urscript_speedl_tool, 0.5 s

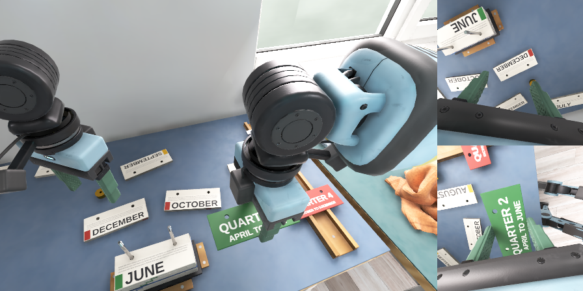R 62 322 170, 0 100 0, 31 0 -95, 58. L -226 321 220, -1 100 -1, -96 -1 29, 75. Base. Head 0 44. Camera 1240, 0 69 72, 100 0 0

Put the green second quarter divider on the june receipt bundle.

speedl(in_tool([-0.273, -0.034, 0.008, 0.00, 0.00, 0.00]), a=5) # right
rq_move(137) # right
speedl(in_tool([-0.112, 0.216, 0.001, 0.02, 0.01, -1.76]), a=5) # left
rq_move(81) # left
set_base([0.000, 0.000, 0.000])
set_head([0.00, 0.00])
